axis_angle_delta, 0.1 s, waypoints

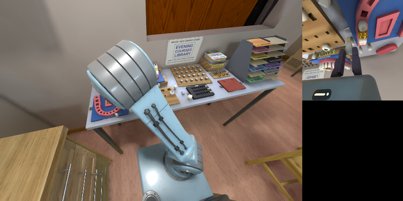R 496 240 1044, 32 -3 -95, 10 100 0, 18. Base. Head -14 51. Camera 14 166 1533, 61 -16 -78, -25 -97 0

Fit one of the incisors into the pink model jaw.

position: -3.7 6.2 -1.4; rotation: 0.02 -0.01 1.00 7.8; gripper: 1.1
